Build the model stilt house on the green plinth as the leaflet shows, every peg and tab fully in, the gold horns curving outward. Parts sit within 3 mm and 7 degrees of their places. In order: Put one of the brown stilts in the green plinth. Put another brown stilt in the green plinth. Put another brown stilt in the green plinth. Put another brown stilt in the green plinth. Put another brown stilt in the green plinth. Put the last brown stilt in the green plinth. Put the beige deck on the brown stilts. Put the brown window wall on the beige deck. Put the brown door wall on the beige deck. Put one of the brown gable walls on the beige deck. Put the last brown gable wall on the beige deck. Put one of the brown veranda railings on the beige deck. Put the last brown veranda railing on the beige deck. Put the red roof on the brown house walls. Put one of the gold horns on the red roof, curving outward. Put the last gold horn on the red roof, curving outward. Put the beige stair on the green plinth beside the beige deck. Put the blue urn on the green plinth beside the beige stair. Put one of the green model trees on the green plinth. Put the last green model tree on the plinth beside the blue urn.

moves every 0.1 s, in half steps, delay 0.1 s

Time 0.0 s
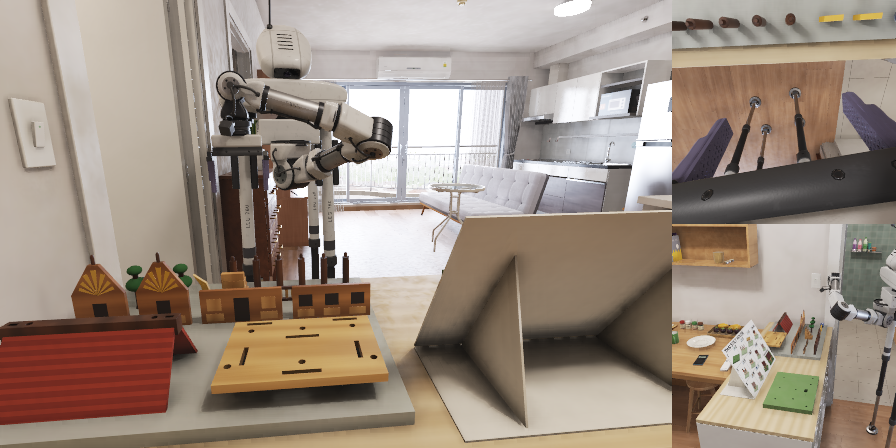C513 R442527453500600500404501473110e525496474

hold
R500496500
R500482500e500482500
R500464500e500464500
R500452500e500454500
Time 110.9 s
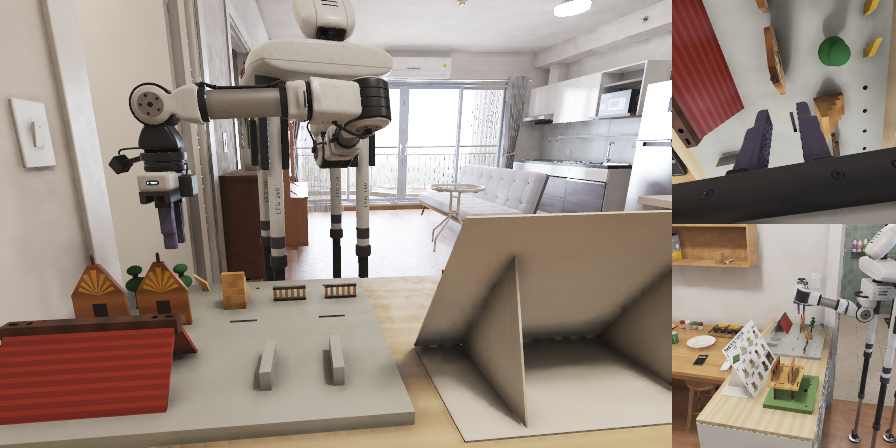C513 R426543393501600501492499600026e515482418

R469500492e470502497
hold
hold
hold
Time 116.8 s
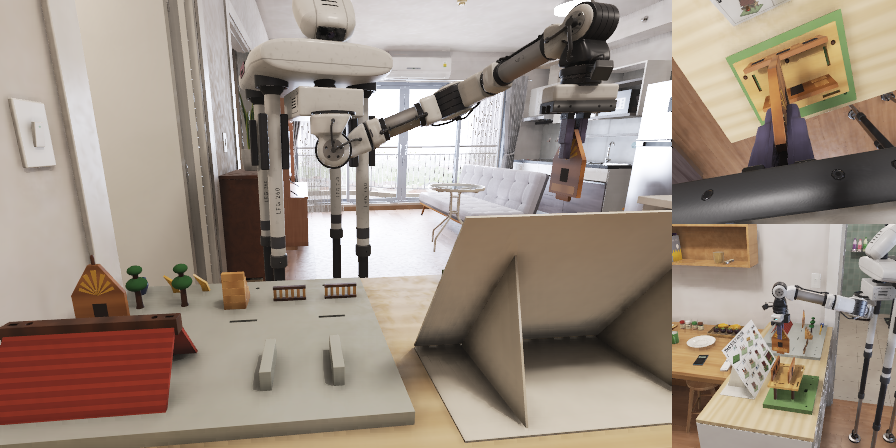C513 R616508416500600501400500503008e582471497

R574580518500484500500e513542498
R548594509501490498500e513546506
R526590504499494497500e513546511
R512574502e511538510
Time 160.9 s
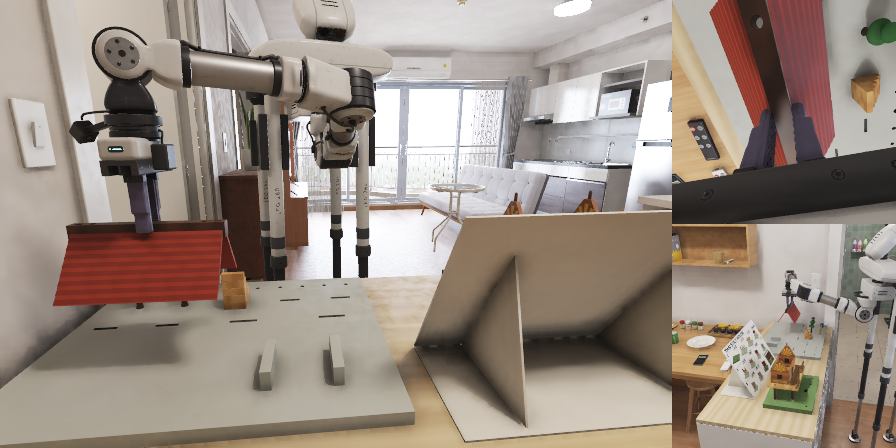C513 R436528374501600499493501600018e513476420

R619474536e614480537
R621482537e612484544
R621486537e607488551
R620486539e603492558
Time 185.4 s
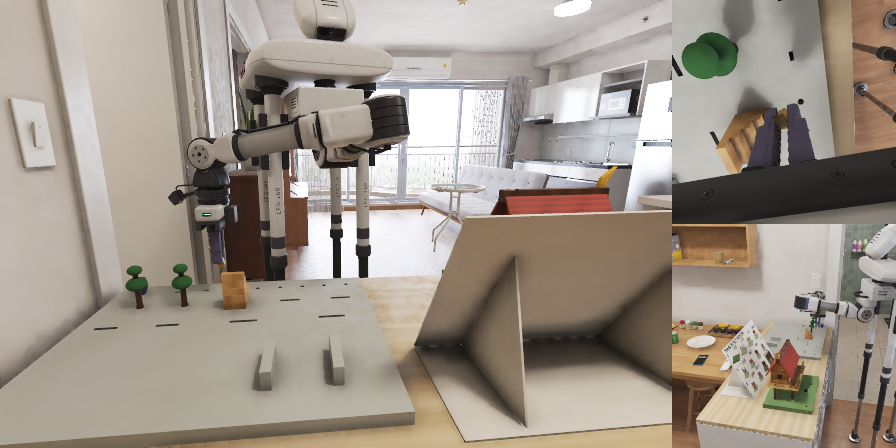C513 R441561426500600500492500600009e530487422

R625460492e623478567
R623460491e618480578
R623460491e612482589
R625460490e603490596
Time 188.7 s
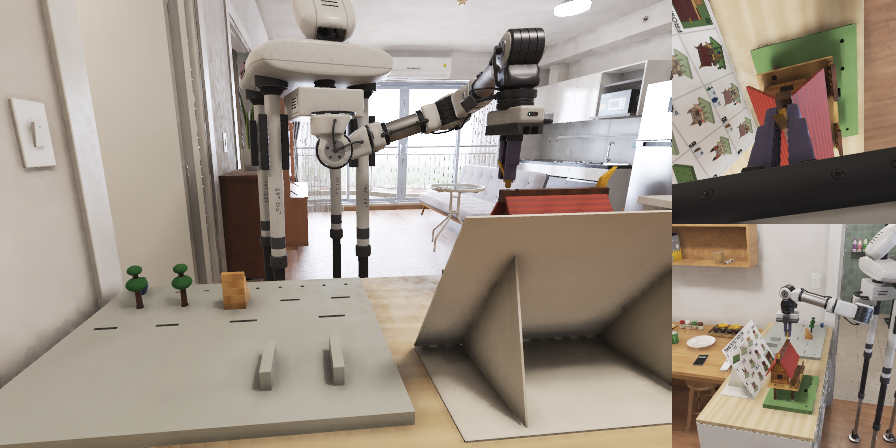C513 R584518416500600501492499600009e585477504

R500512500
R500512500
R500510500
R499510502
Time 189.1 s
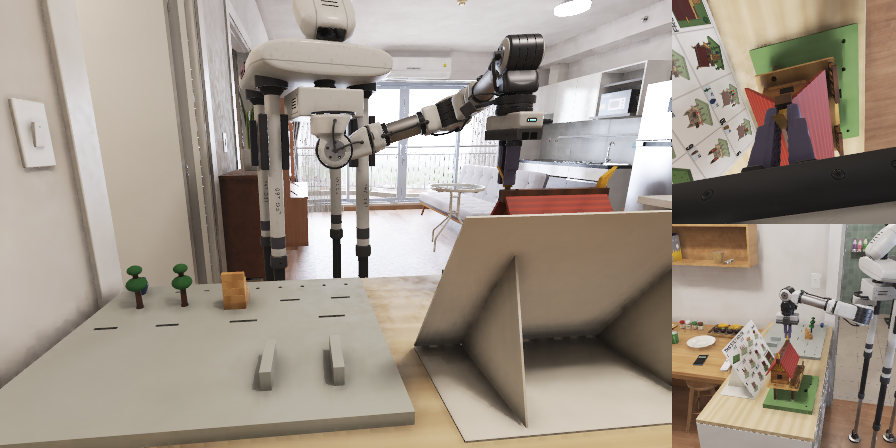C513 R584521416500600501492499600009e585478504

hold
R502504501
hold
hold
R500502500500500500516
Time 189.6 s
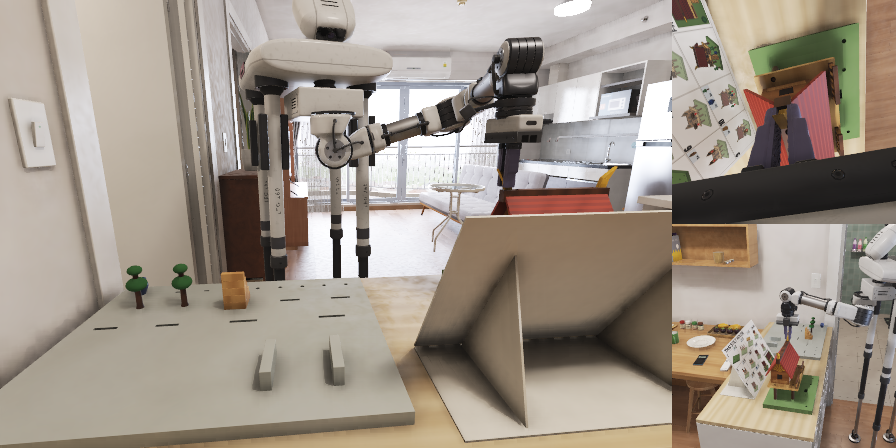C513 R584522416500600501492499600009e585479504

hold
hold
hold
hold
hold
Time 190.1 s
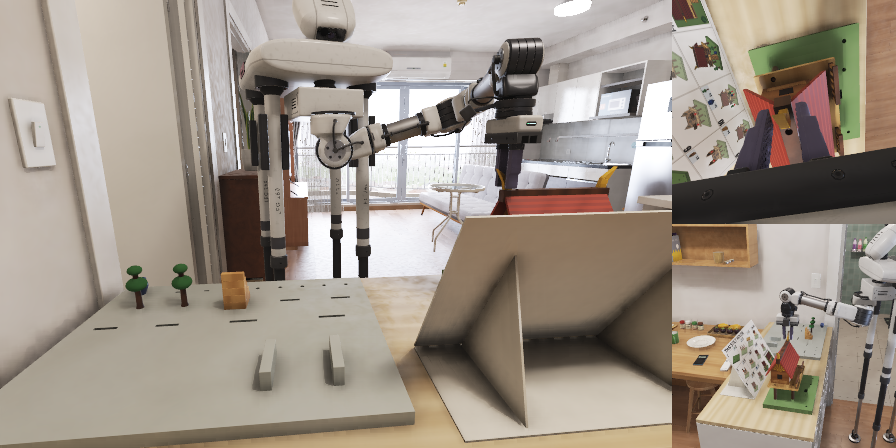C513 R584522416500600501492499600025e585479504

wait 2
R500476500
R500450500e492472498
R498418499e485454493
R489404501500498500500e482450490
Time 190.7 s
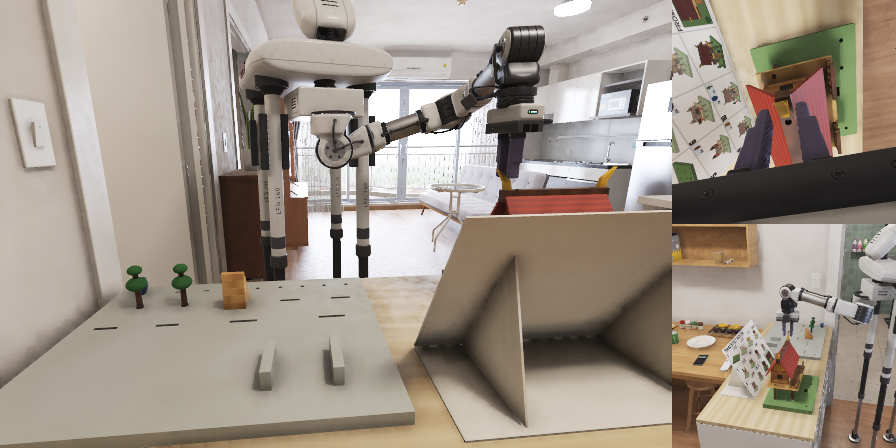C513 R584515416500600501492499600025e585476504

R450430499499484502500e483458493
R411470496497470501500e488470498
R390512496497464501500e491480501
R386538495497464503535e494488498
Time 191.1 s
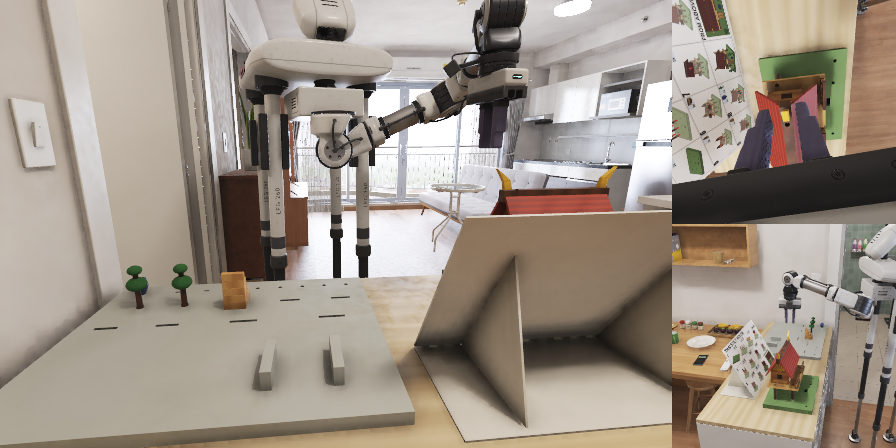C513 R571503415500600499477500597025e581467503

R384552496497462503500e502504488
R384554496497462503500e509522473
R385556497497462503500e510530463
R386556495496462505500e509532452
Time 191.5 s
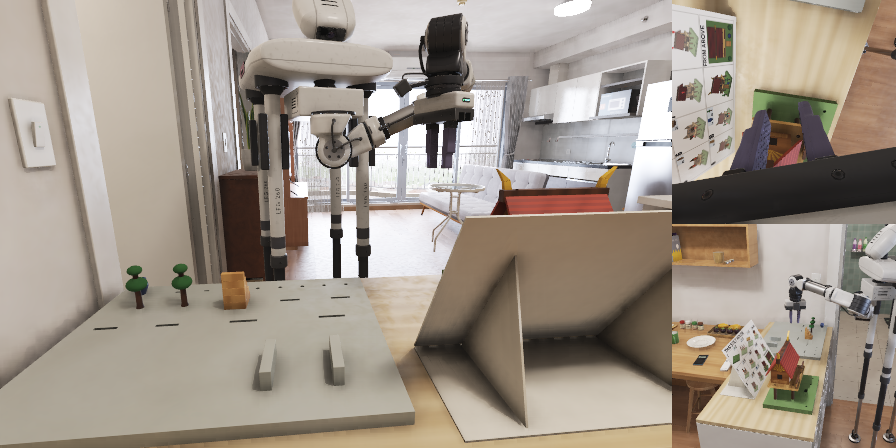C513 R547513415499600497452502588037e581468500

R386554495496462505500e501518446
R386552495497464503500e499526432
R385552497497464503500e492520426
R386554495497462503500e481500422
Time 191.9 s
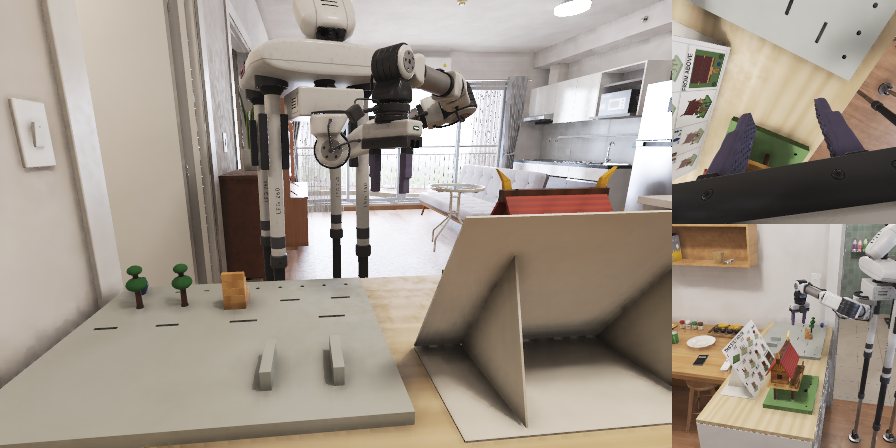C513 R523525414499600494430503571060e582473489

R388554495497462503500e473496416
R385552497497462503500e471520402
R386552495496462505500e459516399
R386552495497462503500e443498397
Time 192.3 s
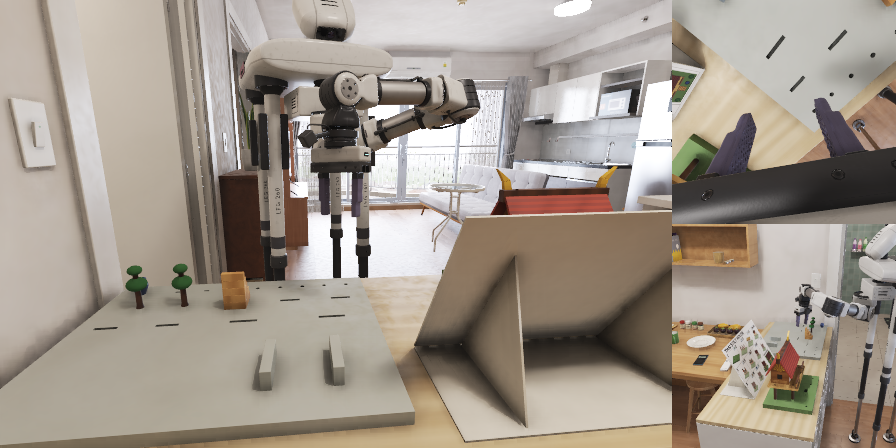C513 R499536413499600492413503549060e577474470

R385552497497462503500e431488400
R385552497497464503500e424504398
R388552495497464503500e422538395
R388552495496462505500
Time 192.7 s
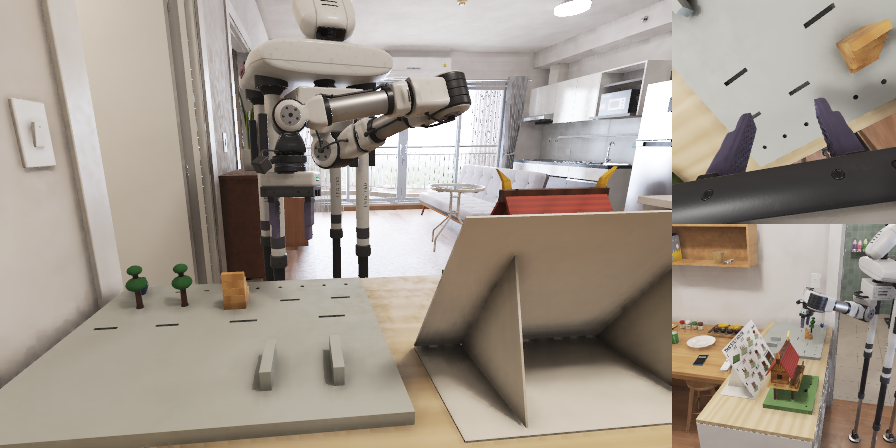C513 R475547413500599489403503524060e562474448

R390550496496462505500
R398544497497466503500
R419536497497474501500
R442526496497480501500
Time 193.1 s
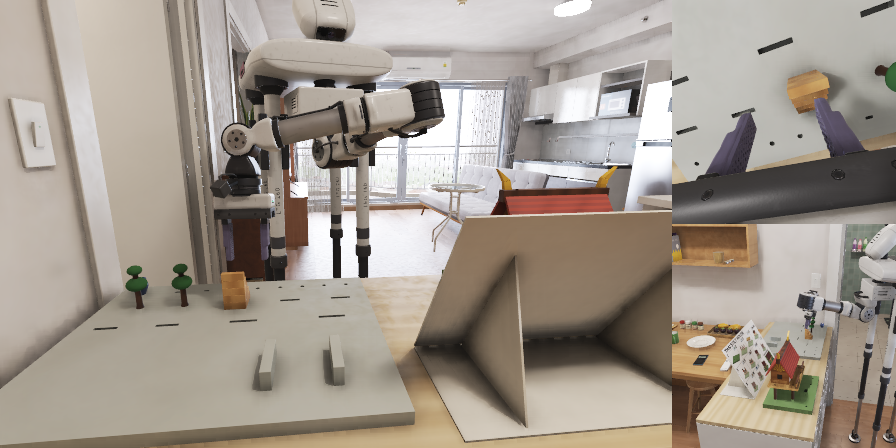C513 R452558412501599487400501499060e542481429

R471514499e471502484
hold
R500500500499500502500
hold
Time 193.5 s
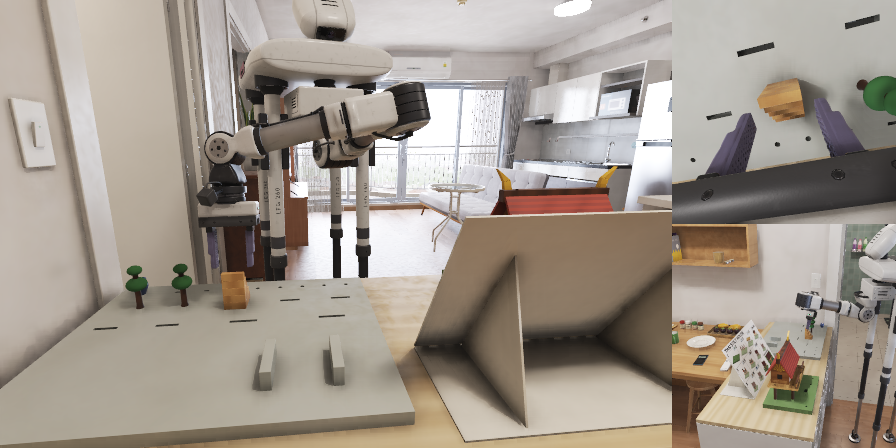C513 R447560412502599487400501492060e534483424

R501502498
R503518499
R503538499500498500500
R501552498
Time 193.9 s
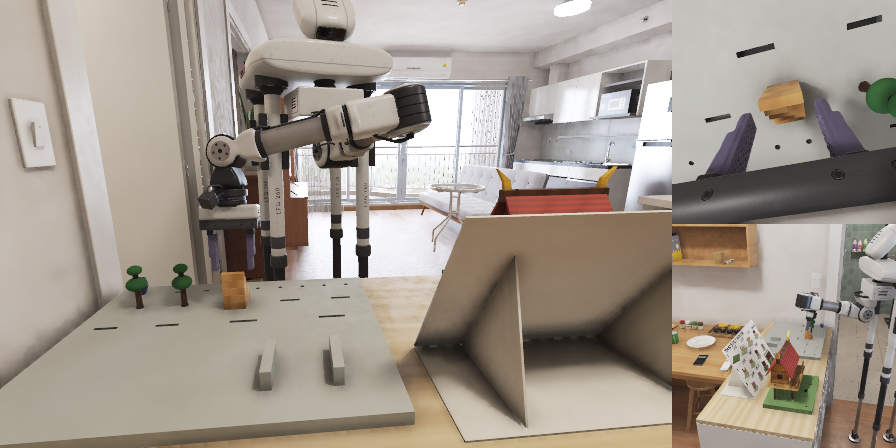C513 R447563412501599487400500492060e535484424

R501556498e496528492
R501546498e496520494
R500530500e495512496
R500514500
